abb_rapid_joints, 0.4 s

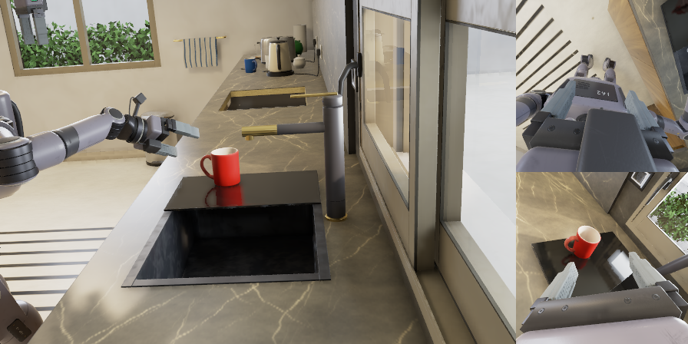R joints 85 104 -83 130 -135 40 16, 452 -451 1087, 90 -8 -42, 19 -80 57, 94. L joints 156 -3 -101 54 -25 115 -113, 279 -16 1362, 0 0 -100, 0 -100 0, 94. Torso joints 382. Camera -317 -1657 1449, 61 73 -31, 75 -66 -7
T_ROB_R: MoveAbsJ [85.2,104.1,-83.0,130.4,-135.0,40.0,15.5], vmax, fine, tool0;
T_ROB_R: g_MoveTo 94.0;
T_ROB_L: MoveAbsJ [156.3,-3.4,-100.9,54.5,-25.1,115.0,-112.9], vmax, fine, tool0;
T_ROB_L: g_MoveTo 94.0;
Set_torso [381.9];

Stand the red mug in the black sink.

T_ROB_R: MoveAbsJ [86.7,87.7,-84.0,126.8,-141.4,59.7,49.0], vmax, fine, tool0;
